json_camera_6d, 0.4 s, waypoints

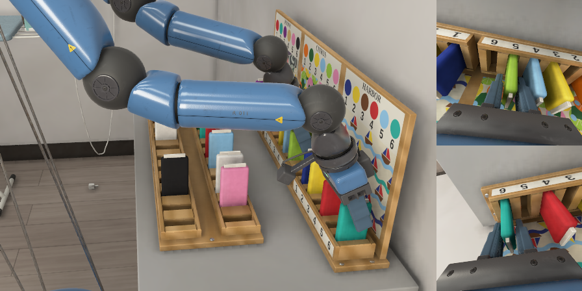R 241 122 876, 39 79 47, -17 -44 88, 27. L 192 -8 1140, 39 79 46, -16 -44 88, 27. Base. Camera 1412, 3 -90 -44
{"right": {"position": [0.241, 0.122, 0.876], "rotation": [-0.907, 0.420, 0.040, -0.165, -0.440, 0.883], "gripper": 0.027}, "left": {"position": [0.192, -0.008, 1.140], "rotation": [-0.907, 0.418, 0.047, -0.157, -0.440, 0.884], "gripper": 0.027}, "base": [0.000, 0.000, 0.000]}

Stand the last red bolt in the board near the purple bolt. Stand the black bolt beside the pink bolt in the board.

{"right": {"position": [0.238, 0.118, 0.874], "rotation": [-0.907, 0.420, 0.040, -0.165, -0.440, 0.883], "gripper": 0.027}, "left": {"position": [0.190, -0.010, 1.139], "rotation": [-0.907, 0.419, 0.047, -0.157, -0.438, 0.885], "gripper": 0.027}, "base": [0.000, 0.000, 0.000]}
